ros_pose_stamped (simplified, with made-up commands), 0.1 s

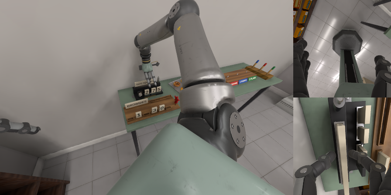R 530 -546 108, -14 1 -99, -87 47 12, 25, tips 0 -22 145, 23 100 131, 0 21 147, -23 99 132. L 392 123 350, 0 0 -100, 0 -100 0, 126, tips 0 76 145, 23 -74 147, 0 -74 147, -23 -74 147. Base. Head -48 46. Camera 109 -61 578, 46 -51 -72, -74 -67 0
right_pose: {position: {x: 0.5301, y: -0.5464, z: 0.1084}, orientation: {x: 0.513, y: -0.856, z: -0.038, w: 0.056}}
right_gripper: {position: 0.0245}
right_thumb: {thumb_x: 0.0000, thumb_y: -0.0216, thumb_z: 0.1448}
right_index: {index_x: 0.0230, index_y: 0.0998, index_z: 0.1315}
right_middle: {middle_x: 0.0000, middle_y: 0.0206, middle_z: 0.1469}
right_ring: {ring_x: -0.0230, ring_y: 0.0986, ring_z: 0.1322}
left_pose: {position: {x: 0.3924, y: 0.1228, z: 0.3497}, orientation: {x: -1.000, y: 0.000, z: 0.001, w: 0.001}}
left_gripper: {position: 0.1261}
left_thumb: {thumb_x: 0.0000, thumb_y: 0.0757, thumb_z: 0.1449}
left_index: {index_x: 0.0230, index_y: -0.0740, index_z: 0.1466}
left_middle: {middle_x: 0.0000, middle_y: -0.0740, middle_z: 0.1466}
left_ring: {ring_x: -0.0230, ring_y: -0.0740, ring_z: 0.1466}
base: {forward: 0.0000, left: 0.0000, turn_left: 0.000}
head: {pan: -0.836, tilt: 0.804}

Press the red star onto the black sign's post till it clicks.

right_pose: {position: {x: 0.5286, y: -0.5460, z: 0.1230}, orientation: {x: 0.513, y: -0.856, z: -0.038, w: 0.056}}
right_gripper: {position: 0.0294}
right_thumb: {thumb_x: 0.0000, thumb_y: -0.0244, thumb_z: 0.1447}
right_index: {index_x: 0.0230, index_y: 0.1022, index_z: 0.1295}
right_middle: {middle_x: 0.0000, middle_y: 0.0230, middle_z: 0.1467}
right_ring: {ring_x: -0.0230, ring_y: 0.1019, ring_z: 0.1294}
left_pose: {position: {x: 0.3923, y: 0.1228, z: 0.3497}, orientation: {x: -1.000, y: 0.000, z: 0.001, w: 0.000}}
head: {pan: -0.834, tilt: 0.804}
